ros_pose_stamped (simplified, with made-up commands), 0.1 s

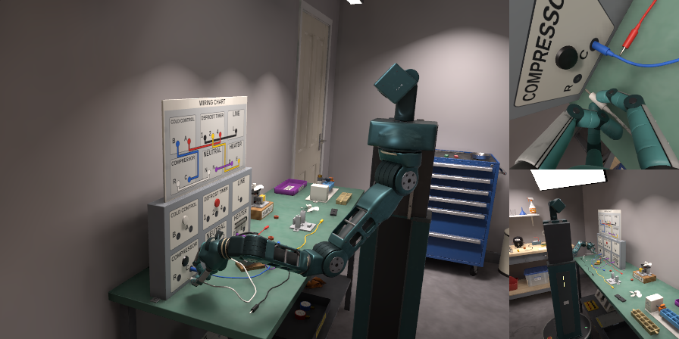R 447 -524 912, -2 -61 -79, 1 79 -61, 20, tips 0 29 107, 11 6 150, -12 7 150. Base. Camera 1392 102 1504, -89 -41 -21, -42 91 3
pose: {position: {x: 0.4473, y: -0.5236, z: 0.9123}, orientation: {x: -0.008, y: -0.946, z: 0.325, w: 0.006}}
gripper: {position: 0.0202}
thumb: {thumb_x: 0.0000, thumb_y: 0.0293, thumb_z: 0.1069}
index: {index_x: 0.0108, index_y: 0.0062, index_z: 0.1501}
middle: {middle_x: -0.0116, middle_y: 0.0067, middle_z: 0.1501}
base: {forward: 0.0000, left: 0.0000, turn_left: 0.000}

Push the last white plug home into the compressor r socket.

pose: {position: {x: 0.4457, y: -0.5372, z: 0.9051}, orientation: {x: -0.005, y: -0.946, z: 0.323, w: 0.002}}
gripper: {position: 0.0051}
index: {index_x: -0.0042, index_y: -0.0008, index_z: 0.1412}
middle: {middle_x: 0.0035, middle_y: -0.0004, middle_z: 0.1413}
base: {forward: -0.0002, left: 0.0000, turn_left: 0.000}
